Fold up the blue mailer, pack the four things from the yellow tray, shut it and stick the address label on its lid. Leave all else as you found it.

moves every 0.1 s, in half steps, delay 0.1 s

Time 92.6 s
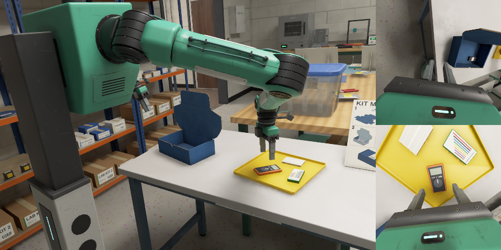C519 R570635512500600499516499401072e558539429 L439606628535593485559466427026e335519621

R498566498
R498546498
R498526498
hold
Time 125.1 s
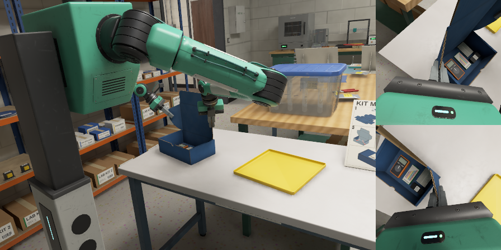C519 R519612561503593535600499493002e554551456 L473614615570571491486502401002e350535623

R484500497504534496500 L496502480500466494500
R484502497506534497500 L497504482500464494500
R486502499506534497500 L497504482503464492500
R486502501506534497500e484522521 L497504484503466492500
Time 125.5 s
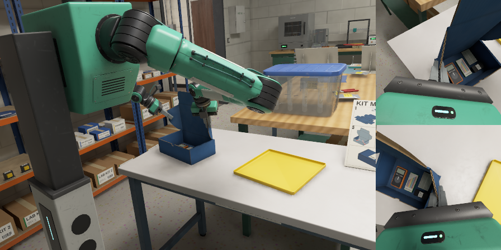C519 R516613561516592537595497468002e551557458 L472614611572568511511503401002e344549615

R486500501506534497500 L499504484501466492500
R486502501506536497500 L501504484501464492500
R486502501506536498500 L501504484500464494500
R488502501506534498500 L501504484500466494500e519554463
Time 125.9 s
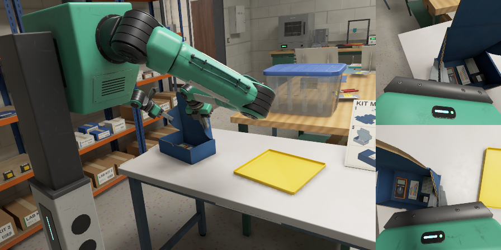C519 R512613562529589535581497442002e545564463 L472615607570563533540503408002e343566604

R488502501508534497500 L501504486501466492500e521552462
R488502503508534497500 L503506486501464490500e524556456
R488504499511528493500 L499508486503470486500
R486508495515520487500 L493512485509480483500
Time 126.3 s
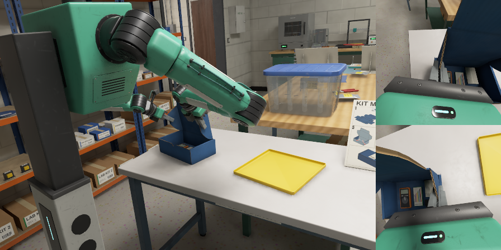C519 R510614563537587533567500425002e541568466 L473615605565559548559501420003e346575597

R485512489520512482500 L487516487516488477500
R483516485520504476500e485520493 L483520487520494476500
R483518483520502474500e487518493 L483524489522498474500
R487520485522502472500e483520493 L485524491522498474500
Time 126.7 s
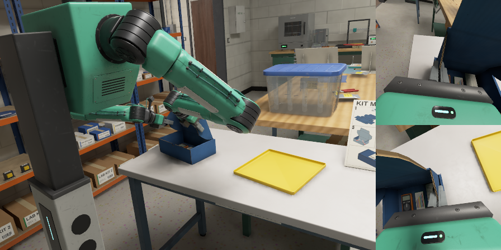C519 R507617561551576540560502420002e537573466 L471618602568543559566498425003e343583587

R489522487522500472500e479522492 L485526491522498474500
R489522487520500474500e478522494 L487526491520498474500
R491514489514502481500e484516499 L491520493513498483500
R497506494507502493500
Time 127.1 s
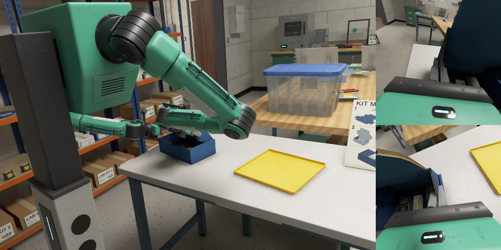C519 R504622559564557551560503420002e533578464 L468623600575518564566497425003e339588576

L496504500500498500500
hold
hold
R500496496500502498514
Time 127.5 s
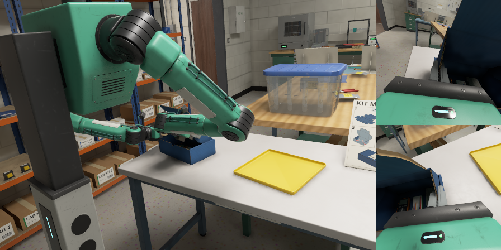C519 R504623559566553553560504420002e532579464 L468624600575514565566497425002e339589575

hold
hold
R498500498500500500500
R496498498
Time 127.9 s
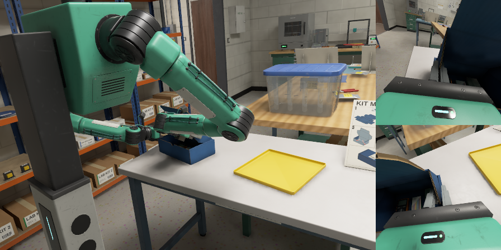C519 R504622559567553552560503420016e532579464 L468624600575514565566497425002e339589575

R479484484
R459466466498498500500
R454450454484482499500e517486493
R462442453468462495500e545458494
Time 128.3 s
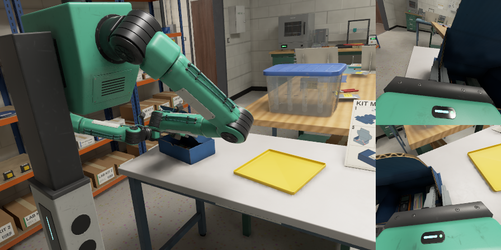C519 R497616553564555553564499423016e532578463 L468624600575514565566497425002e339589575

R474440456456448494500e560438497
R479440458448440494500e566426501
R481434468444434493500e563416515
R478432480444434493500e554412533
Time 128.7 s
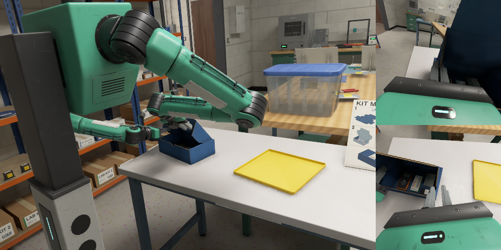C519 R492603544544572554589475462016e546564463 L468624600574514565566497425002e339589575

R474426500444434493500e541408558
R474420520444436493500
R474416542444434493500
R477418558444436493500
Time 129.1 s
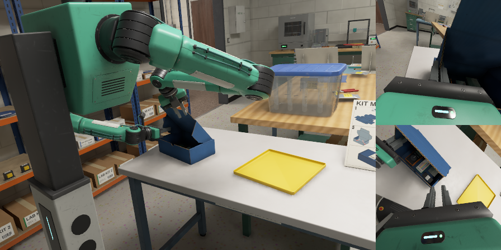C519 R487589546527588540593466512016e551549473 L468624600574514565566497425002e339589575

R487436579454448494500
R498462598468462495500
R507484607478474498500
R513498607484480499500
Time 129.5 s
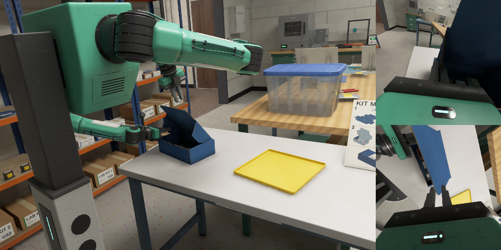C519 R485578565520596520580472553016e549533494 L468624600574514565566497425002e339589575

R509524581490486499500
R504550547
R503544518
R502518504
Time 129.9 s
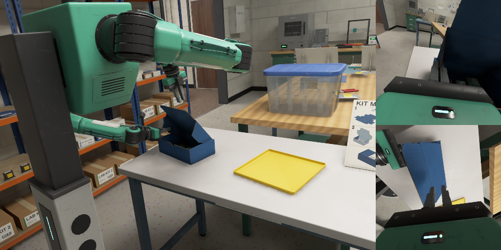C519 R487585580519597515575476561016e542533505 L468624600575514565566497425002e339589575

hold
hold
R494504496500498500536
R489512493500496500500
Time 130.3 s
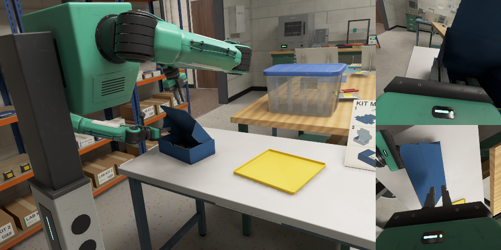C519 R487586580519597515575476561016e542533505 L468624600575514565566497425002e339589575

R479520484
R472526476e494514502
R472532476e494516500
R478536478
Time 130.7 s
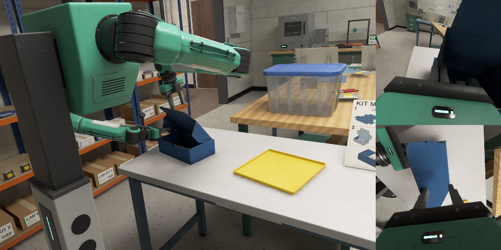C519 R482592577519597516574476563052e540536505 L467625600575514565566497425002e339589575

R483540483
R489544487
R495546492
R500548496
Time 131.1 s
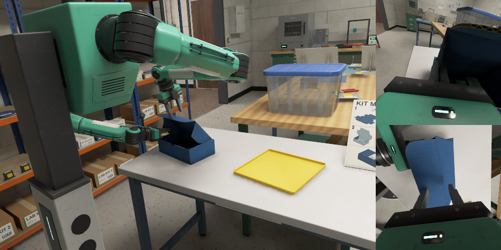C519 R479599575518597516574476562052e539540504 L467625600575514565566497425002e339589574

R506544500
R510540505
R513532507
R517528509500500502500
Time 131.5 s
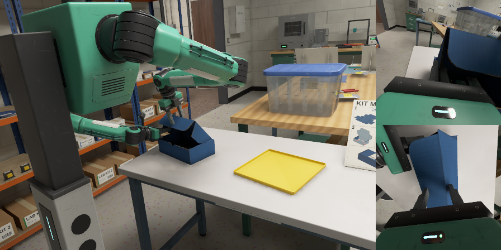C519 R480608576518597515574476563053e538545503 L468625600575514565566497425002e339589575

R519526510491500509500
R521526510485500517500
R517518509496500506500
R514512505509500489500
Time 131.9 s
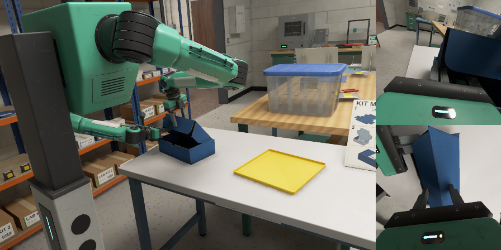C519 R483611578511599509576486564053e538546503 L468625600574515565566497425002e339589575

R510506503516500481497e500494506 L500496496500500498500
R510504503516502481496
R508502503511500489500
R504500500504500496503
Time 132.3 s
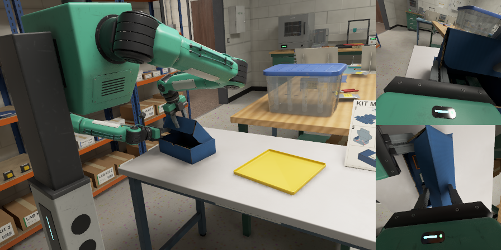C519 R485612580522596519573471562049e537545503 L468625600574515566567497425002e339589575

hold
hold
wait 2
R506500502500498498483
R510500505
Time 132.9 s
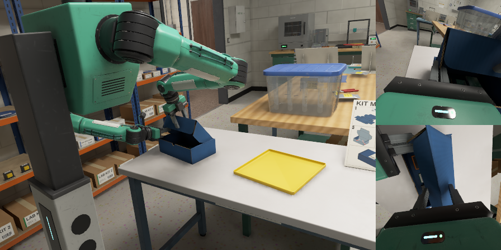C519 R485612580522596519573470562053e537545503 L468625600574515566567497426002e339589575

R508500505
hold
hold
L498496496500502498512
hold
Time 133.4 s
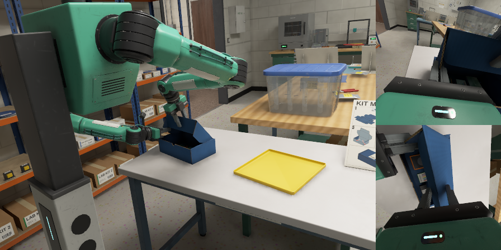C519 R486612580523595519572470562037e537545504 L468625600574515566567497426002e339589575

hold
hold
hold
hold
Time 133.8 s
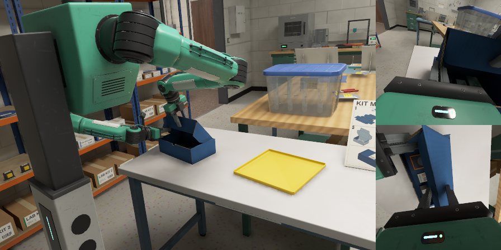C519 R486612581523595519572470562037e537545504 L468624600574515565566497425014e339589575

L500500498
hold
L497498494
L472492472
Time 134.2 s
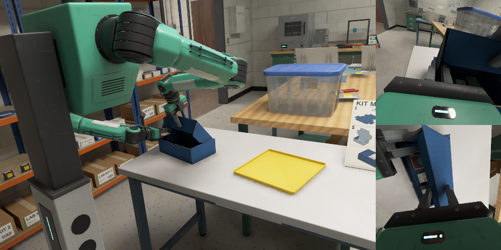C519 R486612581523595519572470562037e537545504 L468624600575514565566497425014e338589575

L444488451
L420486453498500502500e434470495
L412486473496500506500e429454508
L415490513489500515500e431436532
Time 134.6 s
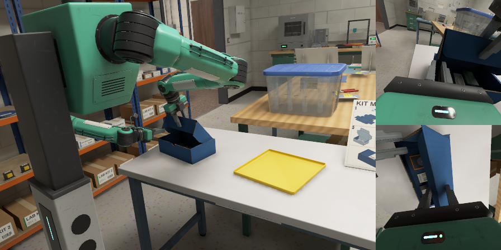C519 R486612581523595519572470562037e537545504 L457623592575515565566496425014e329585573

R500502498502500498500 L422492548480500522500e439420555
R495512494509500491500 L435492563476500528500e454414566
R487522487518500481500 L445490560475500530500e468416566
R485528485522498476500 L453488554476500528500e481418563
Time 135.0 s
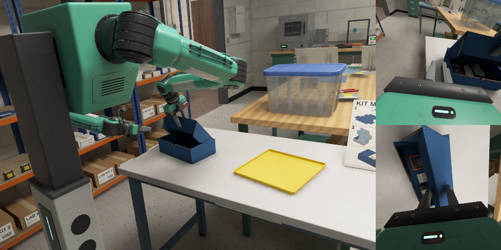C519 R485614580528593524571464561037e536546504 L439621602570538561567497425014e314565586

R485530485522498474500 L462488547478498526500e489424557
R487530487522500476500 L478492528487498517500e497454534
R489532487522500476500
R489534489522500476500
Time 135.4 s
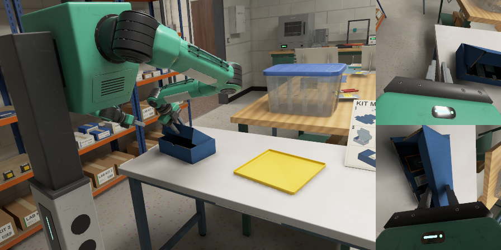C519 R482619578542583537563444554037e533550505 L432619610562555555567497426014e313555593

R491530489520500478500 L500498496500500500500
R495520494511500485500
L500498498
hold
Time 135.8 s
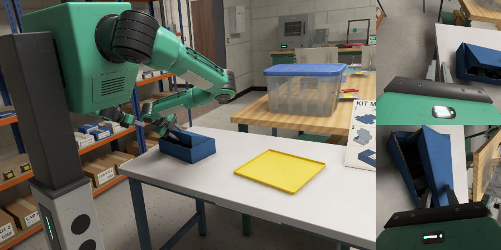C519 R481625576554570547553428545037e527556507 L432619610562556555567497426014e313554593

R500500496
R500500496500498502521
R498504496493498509500
R497508494485498517500e512490495
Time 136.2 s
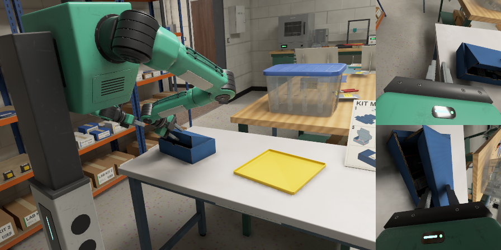C519 R480625576554570547553429546050e527556507 L432619610562556555567497426014e313554593

R498504494480500524500
R498502494476500528497
R497504494474500528500
R495508492476500528500
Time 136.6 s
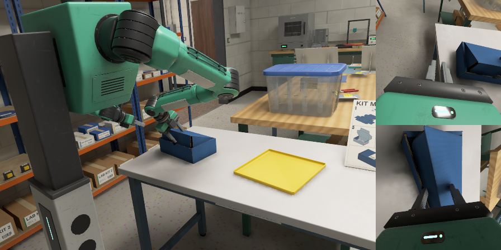C519 R479626575540585535564447556058e531554504 L432619610562556555567497426014e313554593

R495510492476500528500
R495512492476500528500
R495514494473500530500
R497514494473500530500
